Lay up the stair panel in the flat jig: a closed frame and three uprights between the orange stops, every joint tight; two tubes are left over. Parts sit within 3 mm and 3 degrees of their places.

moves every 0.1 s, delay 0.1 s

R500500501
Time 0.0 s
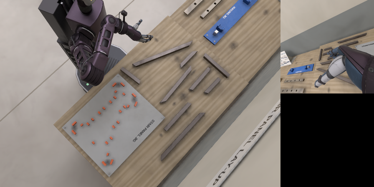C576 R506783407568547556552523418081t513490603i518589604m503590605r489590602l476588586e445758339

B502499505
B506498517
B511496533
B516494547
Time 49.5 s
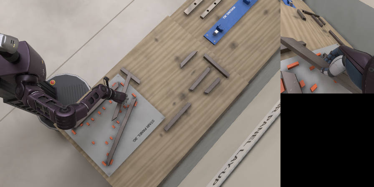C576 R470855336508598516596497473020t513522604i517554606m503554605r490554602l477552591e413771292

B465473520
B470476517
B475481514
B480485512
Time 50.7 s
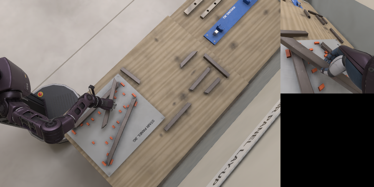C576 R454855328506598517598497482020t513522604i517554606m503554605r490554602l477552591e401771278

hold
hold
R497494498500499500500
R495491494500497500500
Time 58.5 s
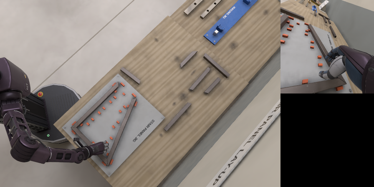C576 R442852267499598518598497519041t513513604i518566605m503566605r489566602l477568592e378759259

R518499501499521499500
R518500502500521500500
R518500501500521500500
R518500501500520500500
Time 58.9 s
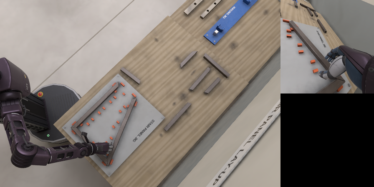C576 R449853267504598517600497491041t513513604i518566605m503566605r489566602l477568592e376764254

R518499501499521500500
R518500501499521500500
R519500502500521499500
R518501501500520499500
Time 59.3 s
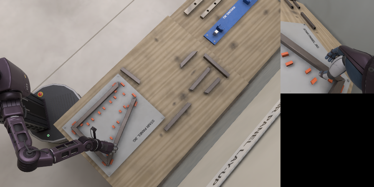C576 R456853267508599515594498467041t513513604i518566605m503566605r489566602l477568592e377773249

R518501501500520500500
R518501502500521500500
R519502502500521500500
R518502501499521500500
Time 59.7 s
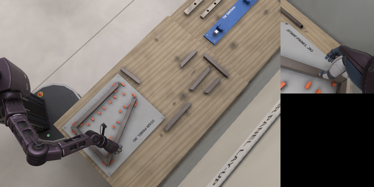C576 R464853267512598513581498441041t513513604i518566605m503566605r489566602l477568592e386774255

R518502501499520500500
R517503502500520500500
R515505502500517499500
R510506501500512499500
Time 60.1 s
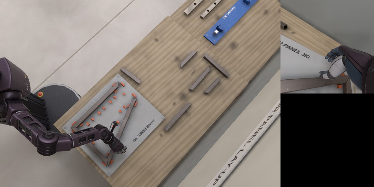C576 R471855267514599509561498421041t513513604i518566605m503566605r489566602l477568592e395775265

R505504501500507500500
hold
R499500501
hold
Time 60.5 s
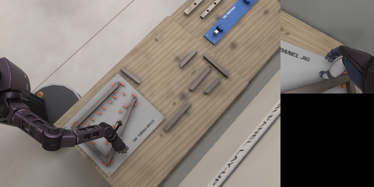C576 R474857268515599507551498414041t513513604i518566605m503566605r489566602l477568592e400777270

hold
B503501501
B511505504
B522511508
R502500503499500500500 B533518511
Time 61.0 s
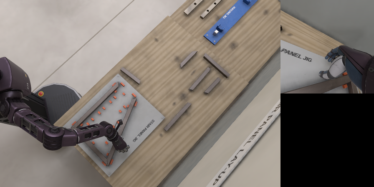C576 R477856270516598508552498415041t513513604i518566605m503566605r489566602l477568592e402777272

B542523515
B549526517
B554528519
B555528519
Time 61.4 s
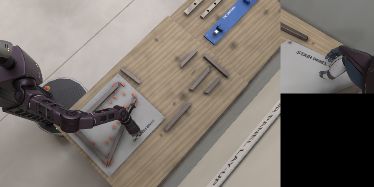C576 R496856294516599507556497417041t513513604i518566605m503566605r489566602l477568592e419777290

B554528519
B551527518
B545524516
B536519513
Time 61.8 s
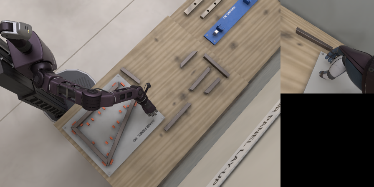C576 R518857323515599508561498421041t513513604i518566605m503566605r489566602l477568592e441777315

B526514509
B516508506
B508503503
B509503503
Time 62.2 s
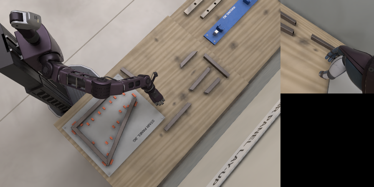C576 R527857336515599508563497422041t513513604i518566605m503566605r489566602l477568592e451777328

B520507506
B533512511
B543516514
B551519517
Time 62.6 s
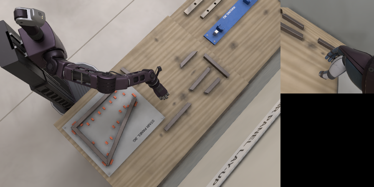C576 R533856344515598509564498423041t513513604i518566605m503566605r489566602l477568592e459777336

B556520518
B558521519
B558521519
B554520518
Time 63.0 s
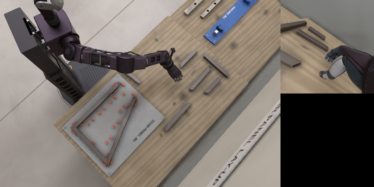C576 R557857376514599510569498427041t513513604i518566605m503566605r489566602l477568592e480777360

B549518517
B541515514
B530511510
B518507506
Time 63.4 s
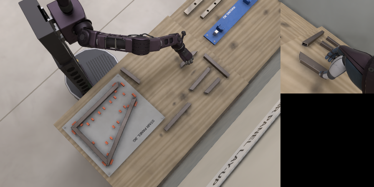C576 R571857399513599510572497431041t513513604i518566605m503566605r489566602l477568592e498777382

B507503502
hold
hold
hold
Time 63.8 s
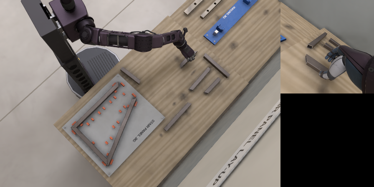C576 R574856404514599511572498431041t513513604i518566605m503566605r489566602l477568592e502777387

hold
hold
hold
hold
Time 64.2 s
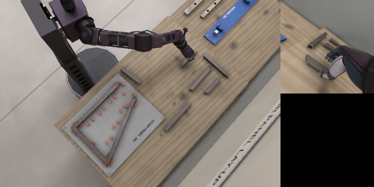C576 R575857404513599511573498431041t513513604i518566605m503566605r489566602l477568592e502777387

R499502498
R500506495500501500500
R501509494
R501509495500501499500
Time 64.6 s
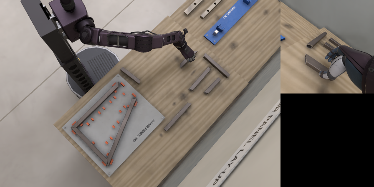C576 R575858403513599510572498431041t513513604i518566605m503566605r489566602l477568592e502778387

R500512498
R499515499t500505500i499495500m500495500r500494500l500494500
R499516500
R499514500t500505500m500495500
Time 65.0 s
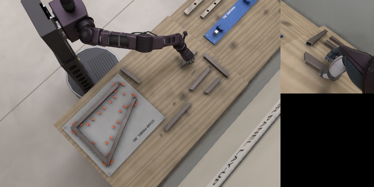C576 R575864402514598510572497430037t513514604i518564605m503564605r489564603l477565592e503781388

R498509501t500504500i500495500m500495500r500494500l500495500
R498505501t500504500i500495500m500495500r500494500l500494500
R499502501t500504500m500494500r500494500
Rt500504500i500495500m500494500r500494500l500495500
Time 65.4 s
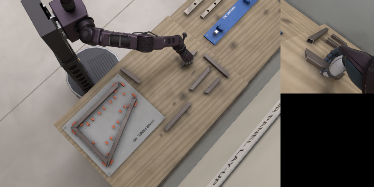C576 R575867402514598510572497430026t513519604i517558605m503558606r489557603l477559592e504783389

Rt500504500i500495500m500494500r500500499l500495500
Rt500499500i500495500m500500499l500495500
Rt500505499i500499500m500498499r500498499l500496500
Rt501512497i500496498m500496498r500499500
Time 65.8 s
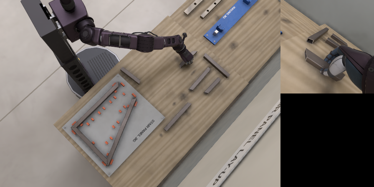C576 R575868402514598510572497430022t513520605i517555606m503555606r489556602l477553592e504783389

Rt501518495i500493497m500494498
Rt501519494i500492497r500498500
Rt501518495i500492498l501498500
R499496500m501494498r501497499
R499491500r501497499
R499481500
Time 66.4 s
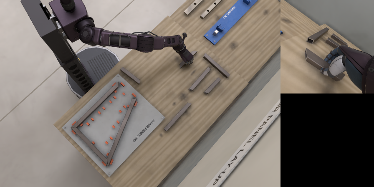C576 R575867402514598510572497430020t513522604i518555605m503554605r489554602l477552592e504783389

R498470501
R498468500
R498473500
R498483500
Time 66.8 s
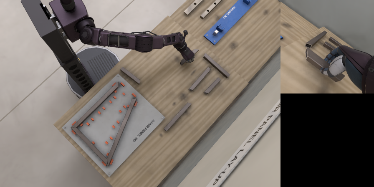C576 R575859402514598510572497430020t514522604i518555605m504554605r490554602l477551592e502778387

hold
hold
hold
B497499500
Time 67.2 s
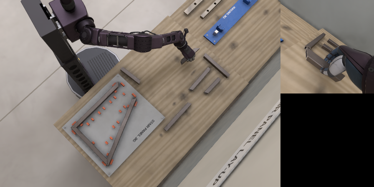C576 R575855402514598510572497430020t514522604i518555605m504554605r490554602l477551592e501776386

B489497500
B477494500
B466490499
R496496498 B455487498
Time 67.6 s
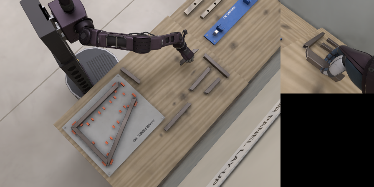C576 R572855399514599510572497430020t514522604i518555605m504554605r490554602l477551592e497776382

B448486498
B442484499
B439483499
B438483499
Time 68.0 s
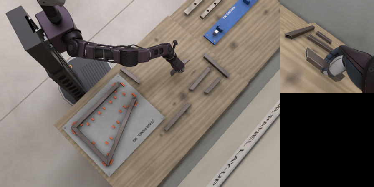C576 R556855381514598510571497430020t514522604i518555605m504554605r490554602l477551592e482776365

Rt499517495i500491497l499499500 B442484498
B445485498
B452487499
B460489499
